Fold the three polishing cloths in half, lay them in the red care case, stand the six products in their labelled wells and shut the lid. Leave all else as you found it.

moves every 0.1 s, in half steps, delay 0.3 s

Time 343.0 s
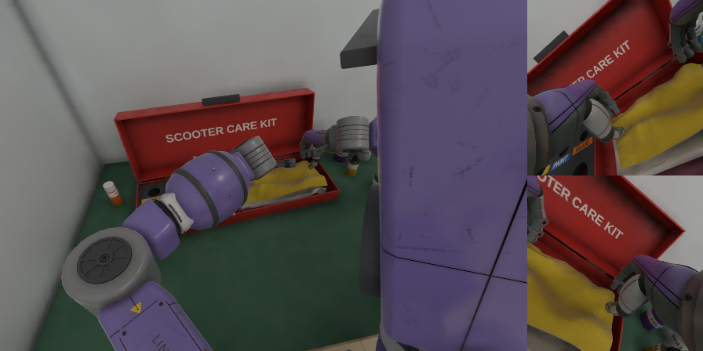C543 R534624400494598517467482593027t515526625i521567625m504568625r487568622e621586366 L490624382495598517526518405026t515474624i521432625m504432625r487432621e454581289

R498482500t500498500i500503500m500502500r500503500 L498480502t500503500i500497500m500497500r500497500
R500470502t500493500i500507500m500507500r500507500 L500470502t500508500i500493500m500493500r500493500
R502462500t500489500i500511500m500510500r500511500 L498464502t500510500i500491500m500490500r500490500
R504460497498498498500t500486500i500514500m500514500r500514500 L496462499i500492500r500492500
R507460493498496498500 L491464495
R513462490498494498500 L486468490m500499500
R516466487498492498500t500499500i500499500m500499500r500500499 L482470489
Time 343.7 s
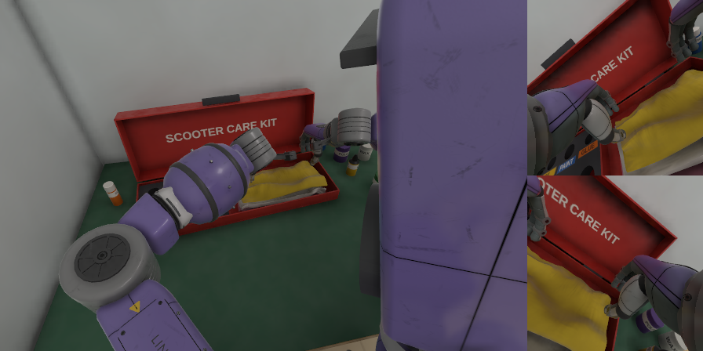C543 R534619400494598517467482593038t515521625i521574626m504574625r487574622e620584366 L490619382495598517526518405038t515480624i521426625m504426625r487426622e454578289

R518466485496492499500t500495500i500504500m500504500r500504500 L480472487498500500500
R521470482496492499500t500494500i500506500m500506500r500506500 L477474485e489482482
R523472482496492499500 L475478486498498500500e489484482
R525476480495492497500 L475480484498498498500e487488482
R527480479495492497500 L473482486
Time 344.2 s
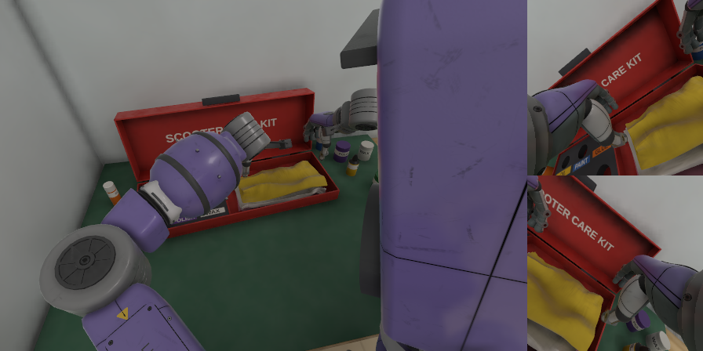C543 R537608397494599514462485591063t515508625i521585626m504585625r487586622e623582365 L486610380495598517526518405052t515487624i521420625m504420625r487420621e452575286

R529482479495492497500 L471484484498500498500
R529486479496492499500 L473488486496498499500
R525488482496494499500 L476490488
R520492485498496498500 L480492491
R514494490498496498500 L485496492498500500500
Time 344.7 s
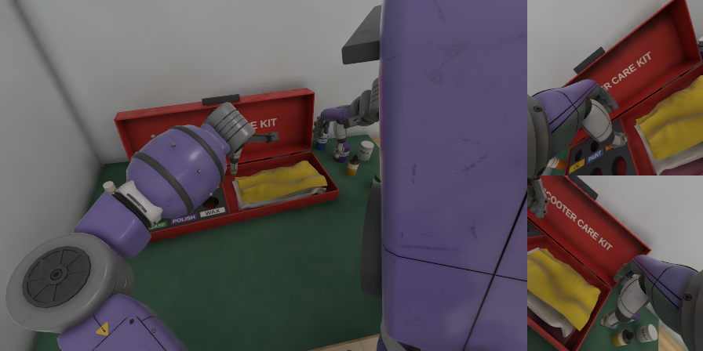C543 R544602392496599510455489589073t515503625i521591626m504591625r487591622e629580361 L479604376496599515527516405052t515487624i521420625m504420625r487420621e449572281

R507498495 L493498495
hold
hold
hold
Ri500501500
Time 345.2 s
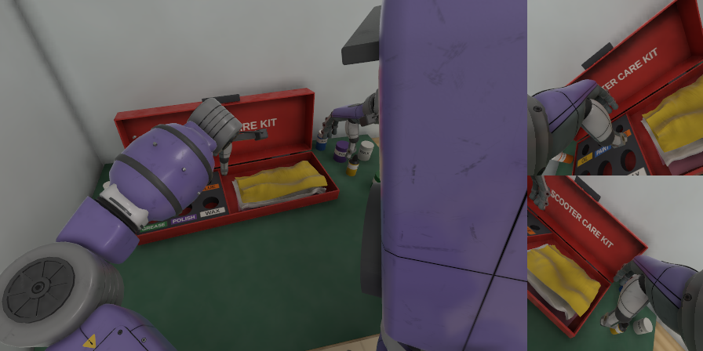C543 R548600388496600507451492587073t515503625i521591626m504591625r487591622e633581358 L475603374496599513528514405052t515487624i521420625m504420625r487420621e447572278

Rt500496500i501504500m500502500r500493499
Rt500491500i502509500m501507500r500474491
Rt500488499i502510500m502512500r502455470
Rt500490498i502509499m502512500r503460451
Ri501505499
hold
Rm500501500r500499493
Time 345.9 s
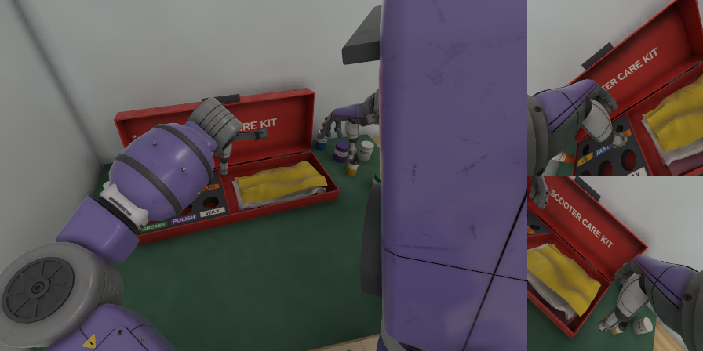C543 R548600388496600507451492587087t515496625i522598626m504596626r487571616e633581358 L475603374496599513528514405052t515487624i521420625m504420625r487420621e447572278

Rr500501495
hold
hold
hold
hold
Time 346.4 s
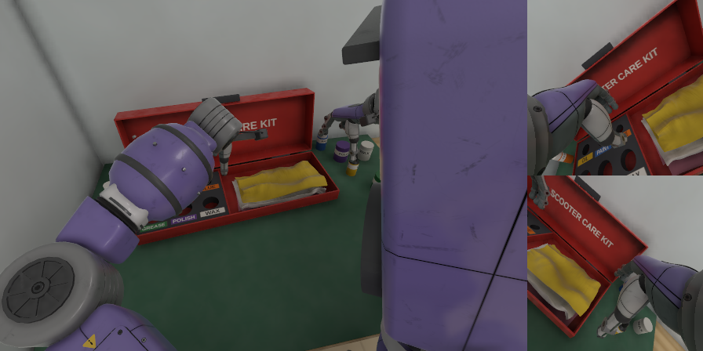C543 R548600388496600507451492587096t515488623i524605625m506606626r490539569e633581358 L475603374496599513528514405052t515487624i521420625m504420625r487420621e447572278

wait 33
R506500499t500511502i500494501m500495500 L485500496t500499500r500504500
R514500498t500517502i500489501m500489500 L470500491500498500500t501488499i500506499m500504499
R522502496t500514501i500489500m500489500 L453498483500496498500t500497500i500502500m500502500r500502500
R526502496t500504500m500489500 L446498480t501491499i500505500m500503500r500501500e483500468
R528504495t500502500i500499499m500496500 L440498479498496498500t501479495i499513498m500508499
R528504495i500497500m500496500 L440498481t500503500i500500501m500502500
R528504497500498500500t500510500r500500499 L438498482498496500500t499510502i500495501
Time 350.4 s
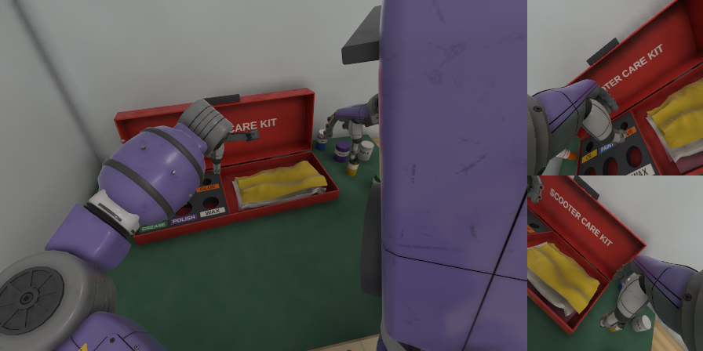C543 R551600388496600507451492587077t515503625i524593626m506596626r490541566e636582357 L469603372496599513529513405042t515480624i521424625m504422625r487423622e445573276

R528504497t500501500i500498500r500499500 L439500484498496500500
R530504497t500508500i500495500m500495499r500500499 L437500484498496500500
R530506497498500498500t500496500i500499500m500499500r500500501 L439500484500496498500m500499500
R530506497 L437498484500494498500
R530506497i500502500 L439500486498494500500e493498483
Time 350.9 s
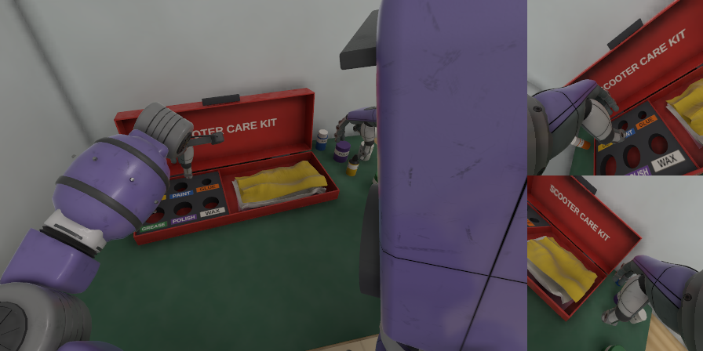C543 R558602387496600507450491586066t515509625i524589625m506589626r490540566e642585352 L453602367496599511533512406042t515481624i521424626m504425625r487423622e441574268

R530506497498498500500 L439500486498496500500e493496485
R530506497 L437500486498496500500
R530504497498498498500r500500499 L435502484498494500500
R530504497 L437502486498494500500
R530506499498500498500 L439504488498494498500
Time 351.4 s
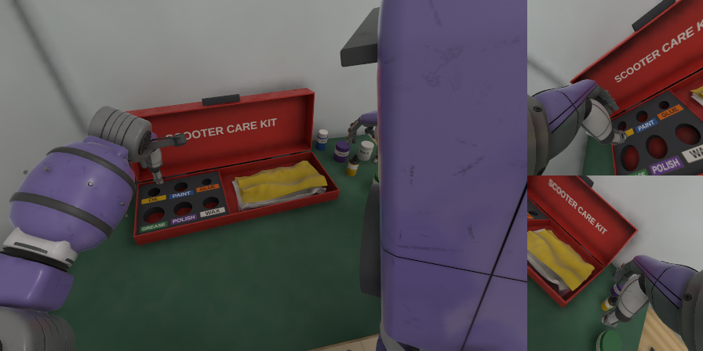C543 R566603386496600506450493586068t515505625i524588626m506588626r490540567e648587345 L437602363497599510536510407044t515482625i521424626m504424625r487423622e439575263

R530508499498500498500 L440504490498494498500
R530508499498498498500 L438506492498494500500
R532510499498498498500e516514477 L439506496498494500500
R536514496e519518470 L438510506498494500500
R538518496e521518466 L442514520498496498500
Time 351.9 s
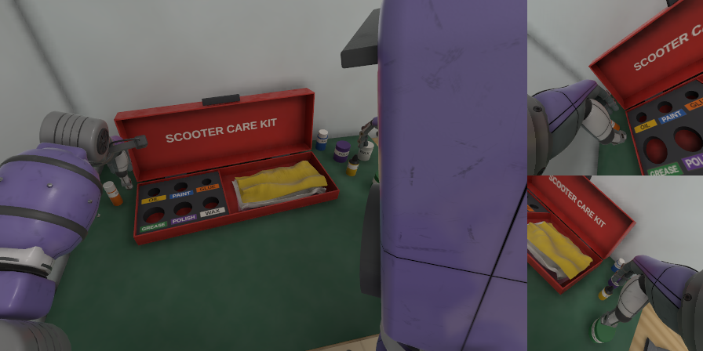C543 R574605385497600504449495586068t515505625i524588625m506588626r490540566e653589339 L420603359497600508541508409044t515482625i521424626m504424625r487423622e438576261

R534520496e518514463 L451518532498496498500
R528526497e515512465 L459524537
R518534497e514512471 L471532535
R508542499 L481538530
R502538500 L491534518
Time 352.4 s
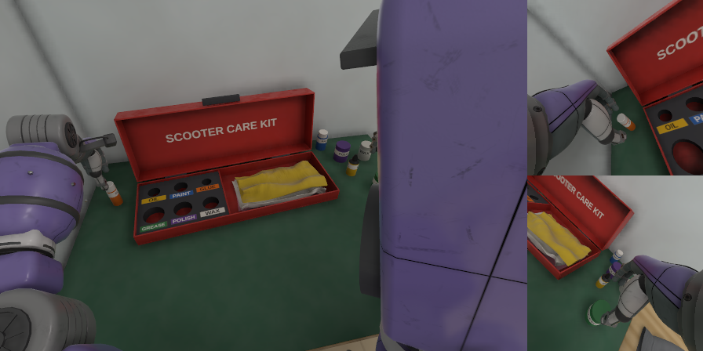C543 R583608384498600503448496585068t515505625i524588626m506588626r490540566e657593331 L405606362499600505545505411044t515482625i521424626m504424625r487423622e442577271

R500528500 L496524511
R500514498 L499512504
hold
hold
hold
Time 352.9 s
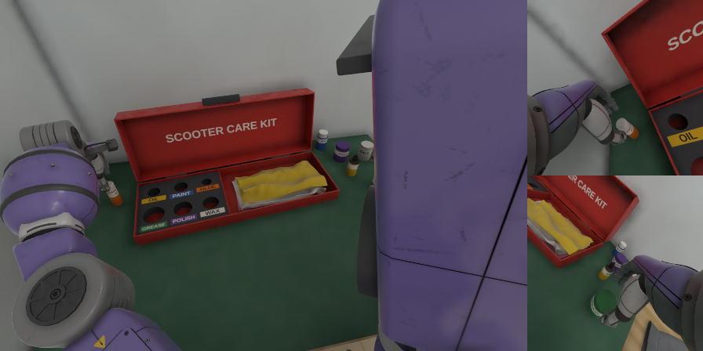C543 R586617384498600503448496585068t515505625i524588625m506588626r490540566e660595325 L401614369498600505546505411044t515482625i521424626m504424625r487423622e447581281

R500504502 L500506498
R500508502 L500512500
R500514500 L500518500498498500500
R498516500 L502520500e498502498
R498518500e500506498 L502524500e497500496
R500518500 L500524498e495508493
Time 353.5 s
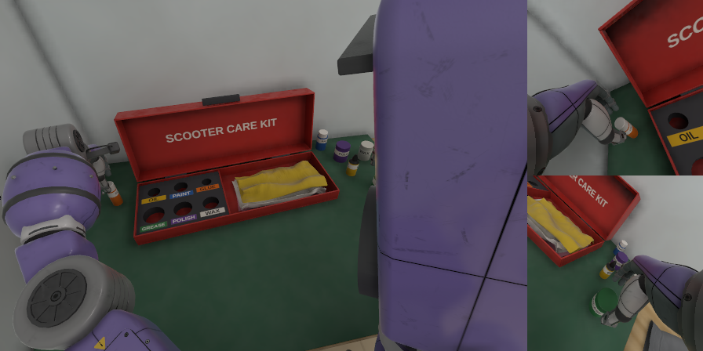C543 R586619384498600503448496585068t515505625i524588625m506588626r490540566e660595324 L400616369498600505546506411044t515482625i521424626m504424625r487423622e446582280

R500520502 L500526500
R500518502 L500524500
R498512500 L500516500
R500508500 L500512498
R500504500
